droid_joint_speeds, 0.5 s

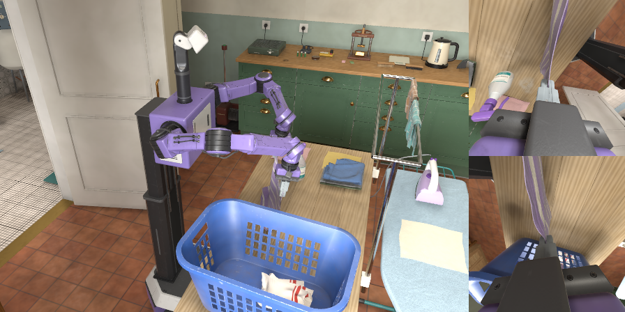R joints 115 21 53 82 -33 -94 -33, 534 -136 1039, -13 -13 -98, 93 32 -16, 2. L joints 99 44 78 108 -42 -108 25, 437 152 1039, -18 3 -98, -93 -32 16, 2. Torso joints 839. Base. Camera 761 -1435 2032, -27 80 -53, 95 31 -1

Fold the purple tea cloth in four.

[-0.28, -0.15, 0.06, -0.35, -0.28, 0.24, -0.15, 1.00, -0.20, -0.07, 0.00, -0.24, -0.41, 0.17, -0.21, 1.00, 0.002, 0.000, 0.000, 0.000]
